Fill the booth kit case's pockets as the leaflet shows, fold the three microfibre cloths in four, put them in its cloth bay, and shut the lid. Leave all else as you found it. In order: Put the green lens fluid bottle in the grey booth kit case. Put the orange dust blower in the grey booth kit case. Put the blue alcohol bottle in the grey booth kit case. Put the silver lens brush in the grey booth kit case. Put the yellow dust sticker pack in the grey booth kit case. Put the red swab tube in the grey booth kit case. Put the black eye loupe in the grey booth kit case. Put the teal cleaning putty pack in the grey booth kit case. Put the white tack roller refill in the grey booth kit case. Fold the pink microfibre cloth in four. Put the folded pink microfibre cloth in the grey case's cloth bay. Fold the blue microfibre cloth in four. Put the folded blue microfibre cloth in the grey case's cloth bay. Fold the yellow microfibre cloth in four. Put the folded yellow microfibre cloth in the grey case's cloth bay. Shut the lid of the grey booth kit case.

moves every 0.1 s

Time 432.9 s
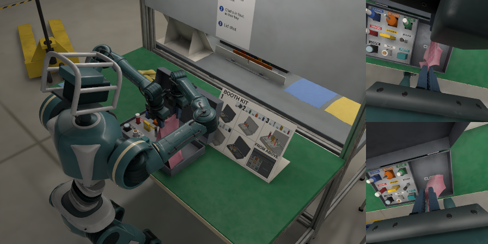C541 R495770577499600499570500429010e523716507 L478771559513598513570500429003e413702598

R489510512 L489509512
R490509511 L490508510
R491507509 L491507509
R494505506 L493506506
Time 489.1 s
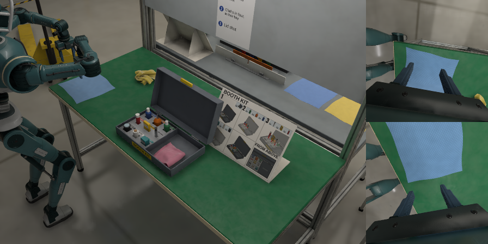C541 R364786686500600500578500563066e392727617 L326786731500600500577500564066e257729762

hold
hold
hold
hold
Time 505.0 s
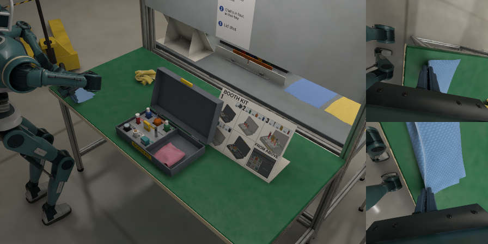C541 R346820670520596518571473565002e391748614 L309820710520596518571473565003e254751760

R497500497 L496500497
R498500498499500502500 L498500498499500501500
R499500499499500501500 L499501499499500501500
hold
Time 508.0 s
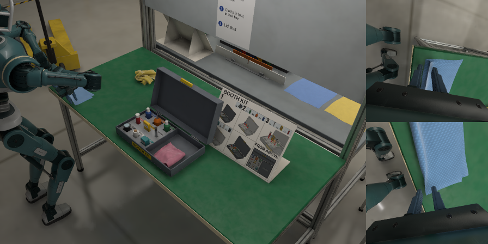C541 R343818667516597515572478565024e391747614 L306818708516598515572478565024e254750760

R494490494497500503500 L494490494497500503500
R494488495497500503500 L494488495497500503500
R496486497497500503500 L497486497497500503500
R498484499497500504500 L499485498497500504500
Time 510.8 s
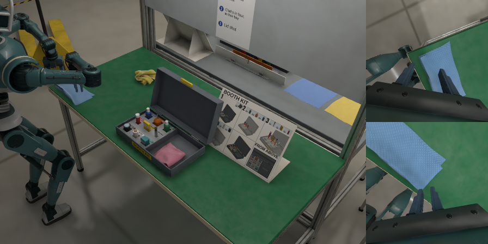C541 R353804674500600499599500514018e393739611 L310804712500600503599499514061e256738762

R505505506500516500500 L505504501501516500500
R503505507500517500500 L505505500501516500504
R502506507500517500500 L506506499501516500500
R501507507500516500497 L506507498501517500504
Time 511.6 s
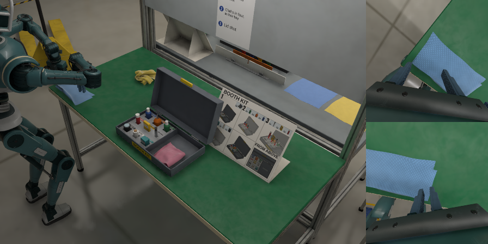C541 R355809679500600498595500469015e391743615 L315809711502600506595500469077e261739760

R500507507500516500500 L506506498501517500500
R500507507500516500497e498502507 L506507498501517500505
R500508507500516500497 L506508498501515500500
R500508506500515500500 L506508498501514499500
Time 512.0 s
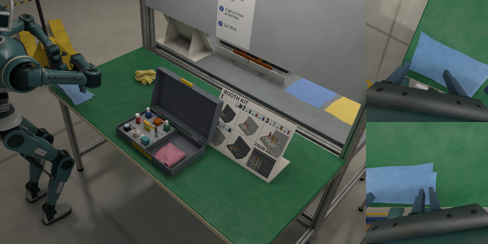C541 R355812682499600499583500445012e391745618 L318812710504600507584500445086e264739759

R499509505500512500500 L506510498501512499500
R499510504500509500500 L506511499501510500500
R499512503500508500500 L505512499501508500500
R499512501500507500500 L505513499500507499500
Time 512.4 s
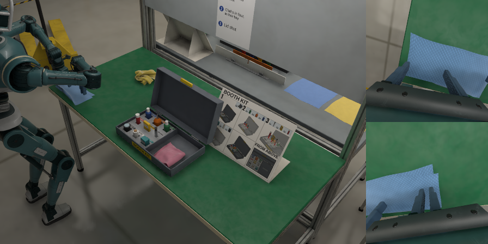C541 R355817684499600499574500433012e390748620 L320817709506600507574500433086e267741758

R499511501500506500500 L505513499500506499500
R499509502500504500500 L504511499500505500500
R499507501500503500500 L503507499
R499504500500502500500 L502504500501502499500
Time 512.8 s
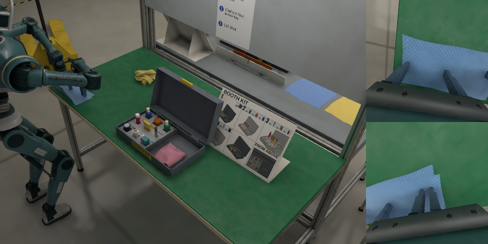C541 R354820685499600499569500428012e389750620 L322821709507600507569500428086e268743757

hold
L500500500500500500500
hold
L500500500
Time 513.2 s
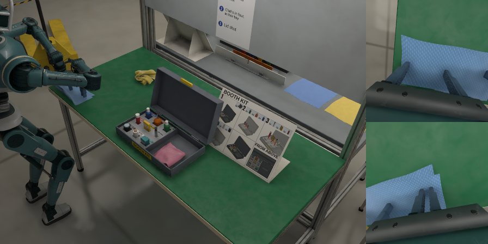C541 R354821684499600499569500427012e389750620 L322822709508599507569500427086e268743757

R500500500
hold
R500501500
hold
R500502500
R500503500
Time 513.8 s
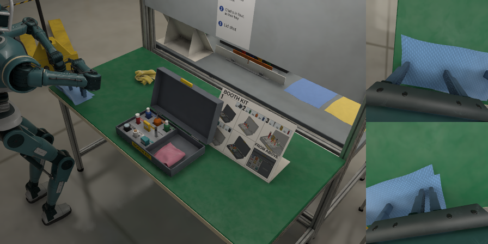C541 R354821684499600499569500427012e389751620 L322822709508599507569500427086e268743757

R500503500
R500502501 L499500499
R501502502 L497500498
R501502502 L495500496
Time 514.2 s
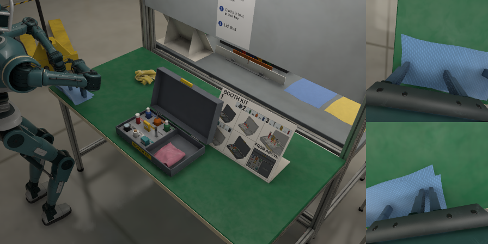C541 R354822685499600499569500427012e389751621 L322822708508599507569500427086e268743757

R502501503 L493501494
R502500504 L491501492
R503500505 L490500491
R503500504 L490500490
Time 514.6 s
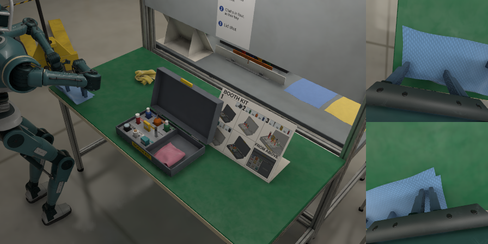C541 R355823686499600499569500427012e388751622 L318822705508599507569500427086e268744757

R503500504 L490500490
R502500504 L489501490
R502500505 L489500490
R503500505 L490500490
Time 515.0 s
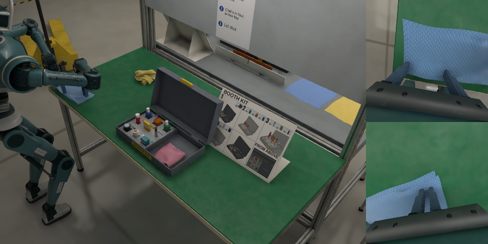C541 R356823688499600499569500427012e388751623 L314822701508599507569500427086e268745757

R503500504 L490500490
R502499504 L490500491
R502498504 L491498492
R502495503 L494494494
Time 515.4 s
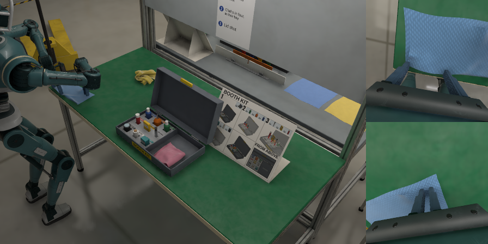C541 R357822690499600499569500427012e388751624 L310822697508599507569500427086e268746756

R501492501 L496490495
R501487500 L500486496
R502483500 L503483497
R504478500 L508479498
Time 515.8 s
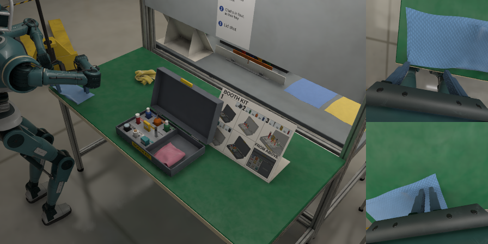C541 R358817690499600499569500427012e388749624 L309816696508599507569500427086e270744756

R505474500 L512476498
R506472501 L514476498
R505475501 L514478499
R504481500 L511484500
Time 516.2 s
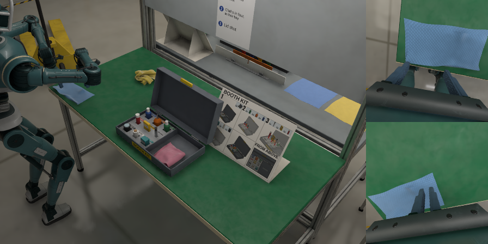C541 R360806690499600499568500427012e390744622 L315806695508599507569500427086e273738755

R503488500 L506490500
L503495500
R500499500
hold
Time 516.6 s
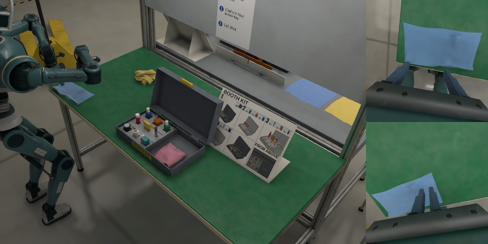C541 R361803690499600499569500427012e390742622 L316804695507599507569500427086e274737755

hold
L502501497
R501501501500499500512 L506502493500499500495
R501503502500498501500 L512503487500498501500
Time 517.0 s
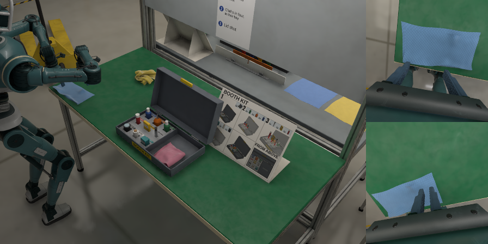C541 R361803691499600499569500428018e390742622 L318804693507599507569500428081e275737754

R501504503500497501521 L518503481500497501500
R501504504500496501500 L523504476499497502495
R502504504501496502514 L526504473499496502500
R502504504501496502500 L527505472500496502495
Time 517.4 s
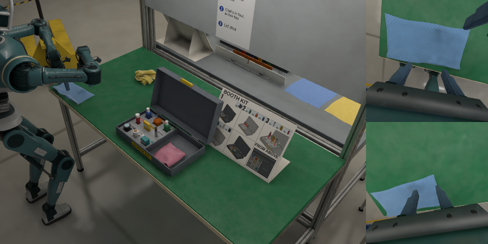C541 R361805692496600499573502432046e390743623 L328806683504600507573502432071e287740746

R502505504500496501513 L526505472500496502500
R501506503500496501500 L525506474499496501495
R500507501500496501500 L523507478499496501500
R500510499 L519510484500497501495
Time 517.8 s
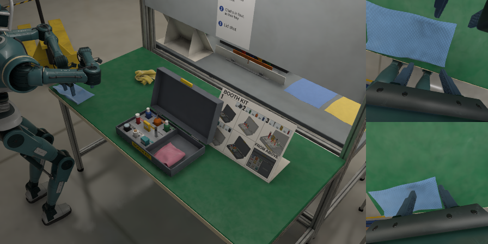C541 R362808693495600498577503436056e389744624 L338809673501600506577504436061e298743735

R499513498500499501500 L515512489
R498515496 L511515495500500500496
R498515494 L508516497
R497515494501500500500e501503495 L507515499
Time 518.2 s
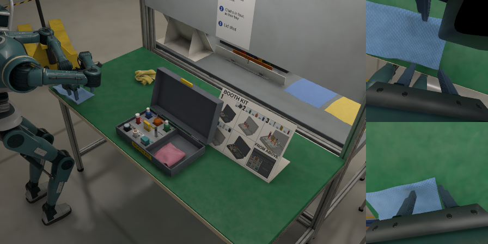C541 R361814691494600498577503436056e389747623 L342815671500600507577504436057e301746729

R498513495 L506512499
R499509497 L504509499
R499505498 L503506499
hold
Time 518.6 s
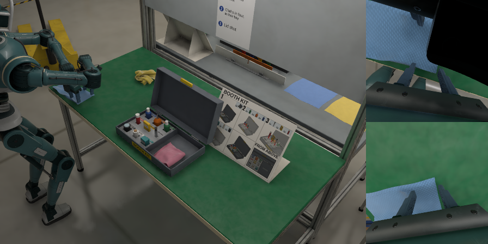C541 R360817690494600499577504436056e389748621 L344818670500600507577504436057e302748728

R500501500
hold
hold
R500503499 L501502500
R501505499 L502505499
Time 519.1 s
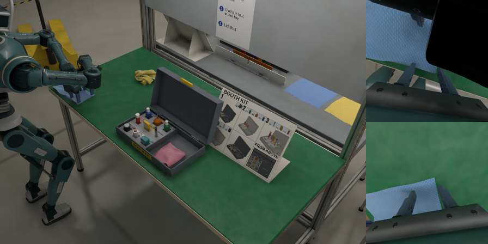C541 R360818690494600499577504436056e389748621 L344818670500600507577504436057e302748727

R502507499 L502507498
R502507499 L502507498
R501506499 L501506499
R500504500499500499500 L501504500
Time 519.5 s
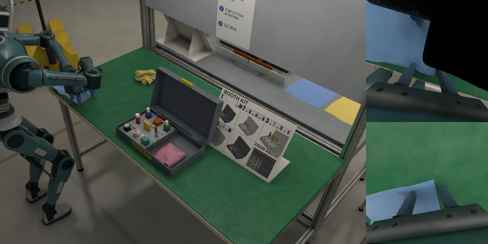C541 R361821689494600499577504436056e389750621 L345821670500600507577504436057e302750726

R500503500 L500504500
R500503500500500500500 L500504499
R500504500 L500504499
R500504500 L500503500
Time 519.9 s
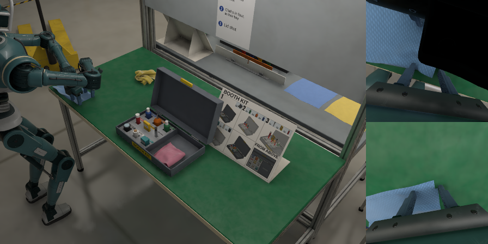C541 R361822689495600499577503436056e389750621 L345823669500600507577504436057e302750726

hold
hold
hold
R499500501500500500494 L499503501500500500494
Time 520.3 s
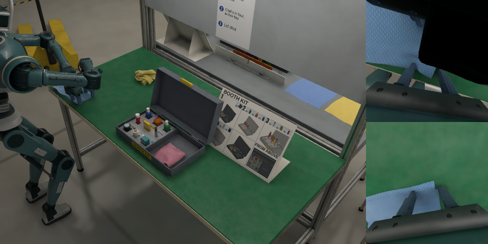C541 R361823689495600499577503436056e389751622 L345823670501600506577504436057e302750726

R498500502 L498502502
R498501502500500500495 L497502503
R498500502 L496502503500500501495
R498500502500500500495 L496502504
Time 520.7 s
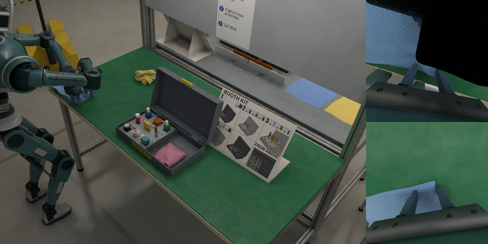C541 R360823690495600499577503436046e388751622 L345823670501600506577503436047e302751727

R498500502 L496502504501500501495
R498501502500500500495
R498500502 L497502504501499501495
R498500502500500500495 L496502504
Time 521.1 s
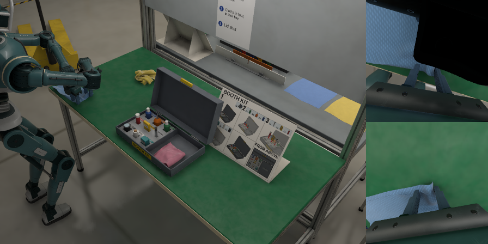C541 R359823691495600499577503436036e388751623 L344823670501600506577503436038e301750728

R498500502 L496502504501500501495
R498501502500500500495 L496502504
R498501502 L496502504501500501495
R498500502500500500495 L496502504
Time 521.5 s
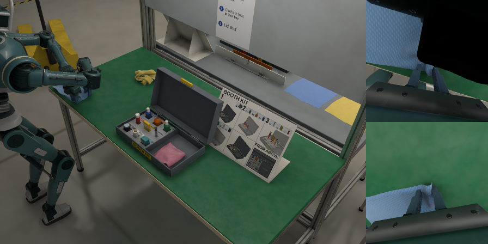C541 R358823692495600499577503436023e388751624 L343823671501600506577503436029e300750729

R497500502 L497502504501500501495
R498500502500500500495 L497502504
R498501502 L496502505501500500495
R498501502500500500495 L496502505
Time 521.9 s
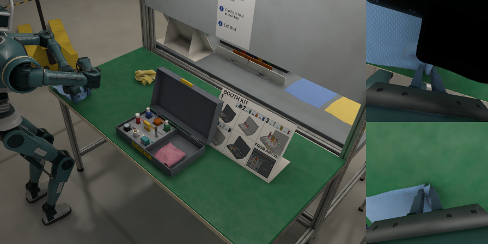C541 R357823692495600499577503436013e387751625 L342823672501600506577503436020e300750729

L497501504500500501495
R498501501500500500497 L497501504
R498501502 L498501503501500501495
R498501502500500501497 L498501503
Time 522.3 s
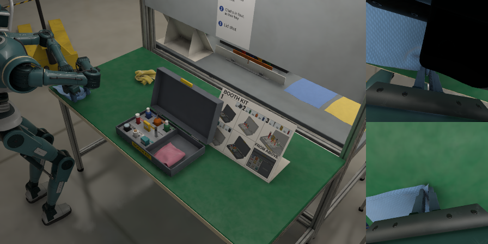C541 R357823693495600499577503436009e387751626 L341823673500600506577504436011e299750730

R498501502 L497502503500500500497
R498501502500500500500 L498502503500500500500
L498503502500500501497
R499501501500500500497
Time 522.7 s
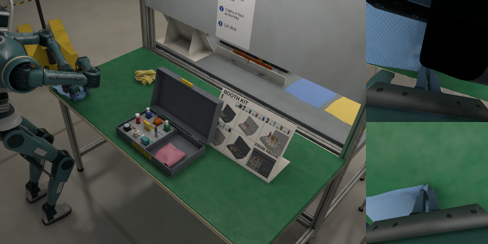C541 R356823693495600499577503436009e387752627 L341822674501600506577503436006e299750731

R499501500500500500505
R499501500500500500497
L499504499500500500497
hold
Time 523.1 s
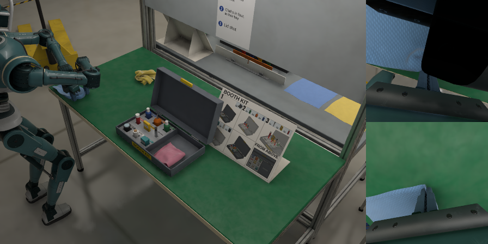C541 R356823693495600498577503436003e387752627 L341822675501600508577504437003e299749731

R500501500500499501505
hold
hold
L499503497498500501505
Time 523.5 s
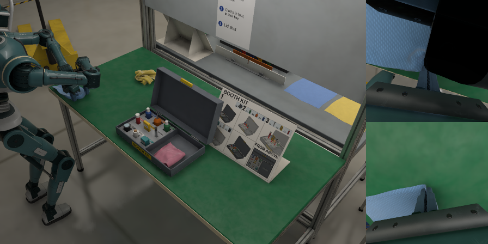C541 R356823693495600498577503437003e387752627 L341823675501600508577504437003e299749731

R500500501 L499502498498500500500
R498492502498500497500 L497495499496500497500
R497484504495500494500 L494487501494500494500
R495481506495500494500 L493483504494500494500
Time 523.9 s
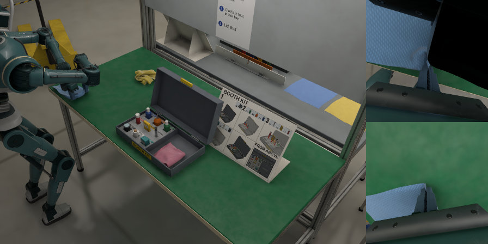C541 R355819694500600494577496437003e386750630 L339819675506600502577497437003e296749735

R495483506496500495500 L494484505495500495500
R495485505497500496500 L494486505496500496500
R493486506497500496500 L493487505497500496500
R491488507497500496500 L491488507497500496500
